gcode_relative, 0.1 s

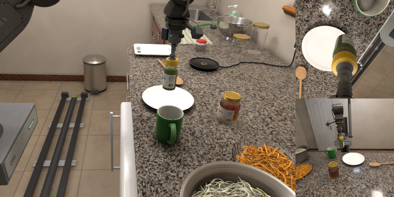R 631 140 218, 0 0 -100, -76 -66 0, 0. Base. Camera 475 -597 510, 10 86 -51, 99 -8 6

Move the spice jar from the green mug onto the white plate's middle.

G91 G1 X4.3 Y21.7 Z-8.0
